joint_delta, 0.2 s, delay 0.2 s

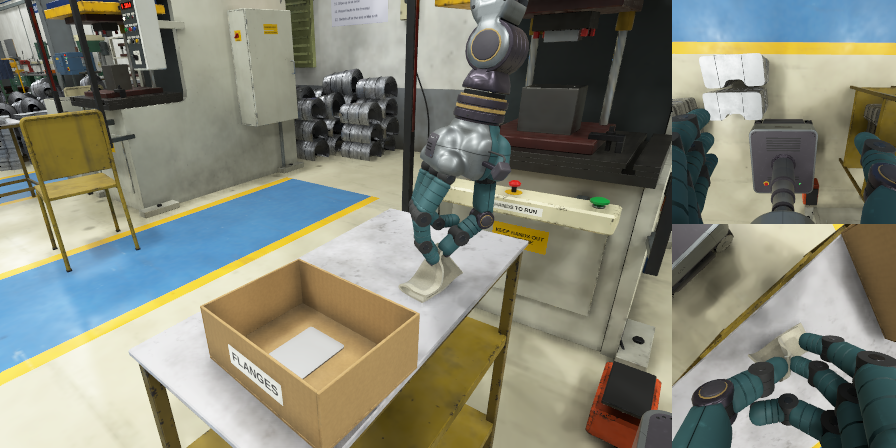R joints 96 36 15 131 8 -14 -56, 147 -655 819, 15 -13 -98, 75 -63 20, 0, tips 0 -9 228, 37 33 235, 0 20 237, -37 -29 185. L joints -38 51 -28 101 4 38 104, 653 -5 1032, 0 0 -100, 0 -100 0, 202, tips 0 120 232, 37 -117 234, 0 -117 234, -37 -117 234. Torso joints 222. Camera 813 -346 1169, -70 -60 -39, -64 77 -4

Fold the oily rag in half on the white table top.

R507504504500497497503499t500505498i500500500m500493498r500500500
